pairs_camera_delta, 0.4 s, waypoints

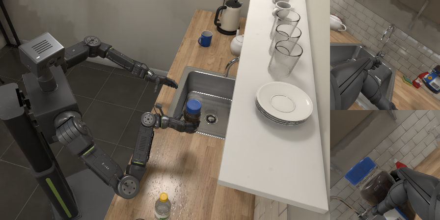R 122 32 1235, 78 -38 50, 62 60 -51, 69, tips 12 -2 105, 17 81 105, 3 79 105, -10 78 102, -24 79 90. L 9 -109 1461, 37 85 -38, -92 27 -29, 81, tips 12 23 95, 18 -103 95, 4 -104 97, -10 -104 93, -24 -100 76. Camera 1184, 4 -66 -75

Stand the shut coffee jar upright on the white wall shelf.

R: position x=+8 y=-38 z=-97 rotation rx=+0.7 ry=+3.5 rz=+3.8 grip=-15 thumb thumb_x=+2 thumb_y=+36 thumb_z=-2 index index_x=+1 index_y=-23 index_z=+1 middle middle_x=+0 middle_y=-8 middle_z=-1 ring ring_x=+0 ring_y=-6 ring_z=+0 little little_x=-1 little_y=-3 little_z=+1 | L: position x=+0 y=-1 z=+0 thumb thumb_x=+1 thumb_y=+1 thumb_z=+0 index index_x=+0 index_y=+0 index_z=+0 ring ring_x=+0 ring_y=+0 ring_z=+1 little little_x=+0 little_y=+0 little_z=+0
